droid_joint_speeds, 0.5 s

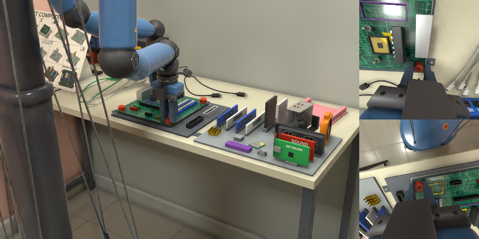R joints -15 -17 101 0 -85 -165, 314 -154 860, 0 0 -100, 1 100 0, 23. L joints -20 22 56 0 -78 -168, 523 56 859, 0 0 -100, 13 99 0, 29. Torso joints 845. Base. Camera -798 -1001 1489, 74 53 -42, 58 -82 -3

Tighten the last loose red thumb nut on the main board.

[0.01, 0.00, 0.01, 0.00, 0.00, 1.75, 0.83, 0.00, -0.01, 0.05, 0.00, -0.03, 1.73, 0.69, 0.000, 0.000, 0.000, 0.000]
